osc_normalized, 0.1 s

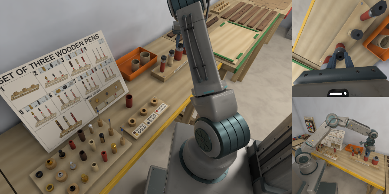R 214 -585 980, 0 0 -100, 97 26 0, 25. Base. Camera 216 312 1495, 12 -67 -73, -97 -23 5

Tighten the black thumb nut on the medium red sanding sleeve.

[0.000, 0.000, 0.000, -0.004, -0.004, -0.041, 1.00, 0.000, 0.000, 0.000]
